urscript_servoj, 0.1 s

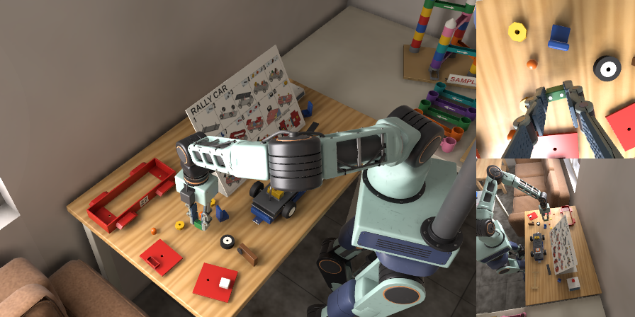R joints -55 68 -59 105 73 56 69, 500 109 53, 0 0 -100, -96 29 0, 27. Torso joints 407. Base. Camera 192 845 1138, 18 -66 -73, -96 -28 1
servoj([-0.9673, 1.1830, -1.0216, 1.8286, 1.2738, 0.9727, 1.2049])
rq_move(205)
set_torso([0.407])
set_base([0.000, 0.000, 0.0000])

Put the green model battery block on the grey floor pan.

servoj([-1.0070, 1.1032, -1.0960, 1.9399, 1.2402, 0.9965, 1.1575])
rq_move(216)
